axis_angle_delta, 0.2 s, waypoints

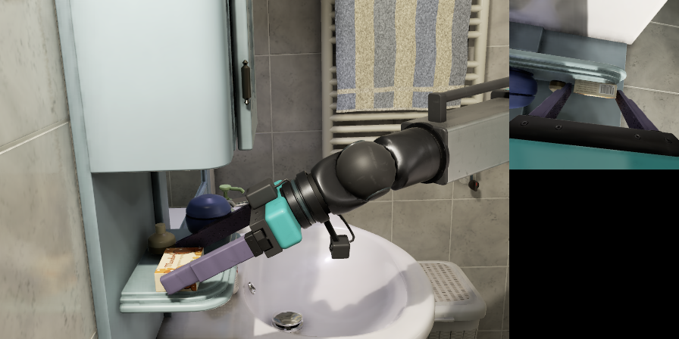R 355 864 1041, 63 64 -44, -71 70 0, 100. Camera -202 1232 1336, 72 -65 -25, -68 -73 -4

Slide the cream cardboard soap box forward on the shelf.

position: 0.0 0.0 0.0; rotation: -0.01 -0.03 -1.00 0.5; gripper: 7.4
